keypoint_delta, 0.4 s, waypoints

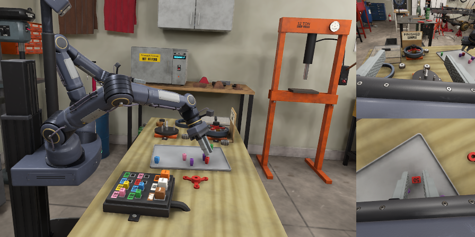R 146 412 1071, 47 85 -23, -44 0 -90, 25. L -208 207 1551, 97 7 -25, -25 6 -97, 110. Base. Camera 472, 1 25 97, 100 -5 0

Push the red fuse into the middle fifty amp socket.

R500528499501500501501500501 L500500500500500500500500500
